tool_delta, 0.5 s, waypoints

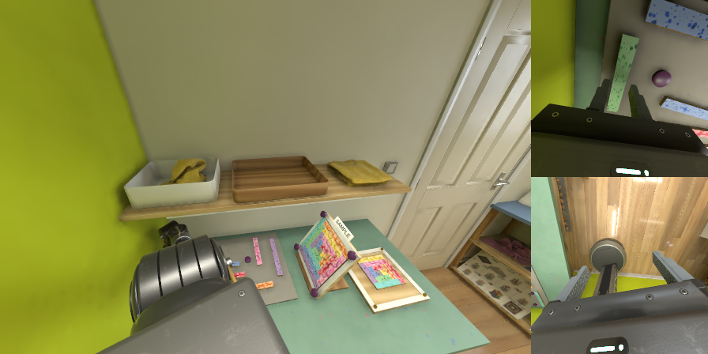R 492 396 -137, 0 100 0, 49 0 -87, 110. L -427 798 591, 1 100 0, 98 -1 20, 35. Base. Head 61 28. Camera 850, 0 47 88, 100 0 0

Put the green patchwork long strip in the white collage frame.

R500500500500500500500 L500501525500500500500 B500500500 E499500
